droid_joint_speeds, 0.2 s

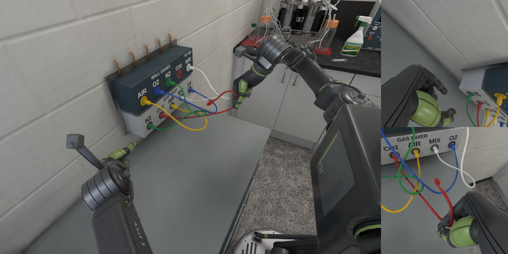R joints 100 68 -66 133 91 -106 126, 371 -239 268, 10 47 -88, 56 -76 -34, 0, tips 13 42 124, 17 50 125, 6 45 63, -11 43 56, -22 42 51. L joints 108 42 -107 83 -58 35 -90, 622 82 284, 5 -96 -27, -77 -21 60, 17, tips 15 -24 124, 15 -69 125, 7 -43 74, -10 -40 66, -21 -39 59. Torso joints 418. Base. Camera 306 370 694, 28 -69 -66, -94 -35 -4

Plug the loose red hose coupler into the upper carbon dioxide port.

[0.00, 0.13, -0.05, 0.17, -0.07, 0.34, -0.64, 1.00, 0.000, 0.000, 0.000, 0.000, 0.000, 0.000, 0.000, 0.000, 0.000, 0.000, 0.000, 0.000, 0.000, 0.000, 0.000, 0.01, -0.01, 0.01, -0.01, 0.01, 0.02, 0.00, 0.83, 0.000, 0.000, 0.000, 0.000, 0.000, 0.000, 0.000, 0.000, 0.000, 0.000, 0.000, 0.000, 0.000, 0.000, 0.000, -0.008, 0.000, 0.000, 0.00]
